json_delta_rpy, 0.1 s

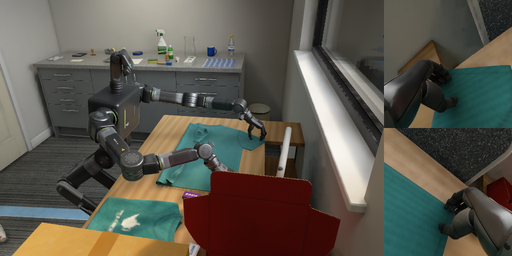R 667 -244 16, 0 0 -100, 100 0 0, 35, tips 15 22 124, 21 72 126, 4 72 125, -12 72 122, -28 74 109. L 774 256 16, 1 0 -100, -100 0 -1, 40, tips 15 -19 124, 21 -75 125, 4 -75 125, -12 -75 122, -28 -77 109. Base. Camera 806 -1338 879, -23 86 -45, 97 24 -4

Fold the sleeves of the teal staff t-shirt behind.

{"right": {"grip": 0.37, "thumb": {"thumb_x": -1.1, "thumb_y": 0.3, "thumb_z": -0.1}}}
